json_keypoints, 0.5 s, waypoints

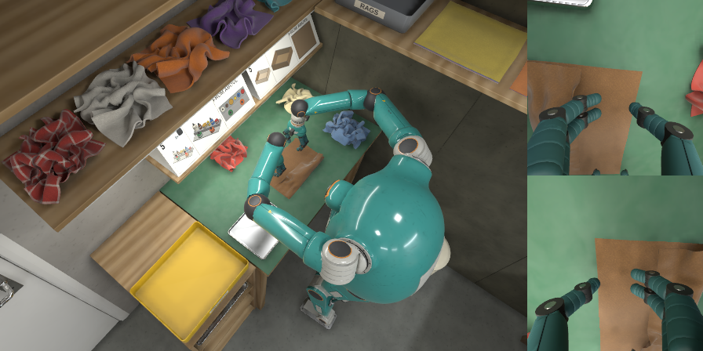R 491 -243 41, -2 3 -100, -100 0 2, 42, tips 0 -30 146, 12 30 147, -12 29 147. L 490 -69 46, 9 -5 -99, 100 0 9, 38, tips 0 28 146, 12 -27 147, -12 -27 147. Base. Camera 11 637 1422, 30 -41 -86, -79 -61 1
{"right": {"points": [493.2, -245.9, 160.9, 522.4, -242.5, 40.5, 460.3, -242.7, 41.4], "thumb": [0.0, -29.8, 145.8], "index": [11.5, 29.6, 146.9], "middle": [-11.5, 29.2, 146.6]}, "left": {"points": [478.5, -62.5, 165.5, 518.7, -68.5, 49.0, 460.9, -68.8, 43.5], "thumb": [0.0, 28.2, 145.8], "index": [11.5, -27.0, 146.7], "middle": [-11.5, -26.9, 146.8]}, "base": [0.0, 0.0, 0.000]}

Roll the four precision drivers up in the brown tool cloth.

{"right": {"points": [490.2, -248.2, 152.2, 519.3, -247.9, 31.7, 457.2, -247.6, 32.8], "thumb": [0.0, -29.2, 145.7], "middle": [-11.5, 29.2, 146.5]}, "left": {"points": [500.3, -72.6, 153.3, 529.1, -72.7, 32.8, 467.6, -72.3, 33.9], "thumb": [0.0, 29.8, 145.8], "index": [11.5, -28.7, 146.7], "middle": [-11.5, -29.1, 146.7]}, "base": [0.1, -0.1, 0.000]}
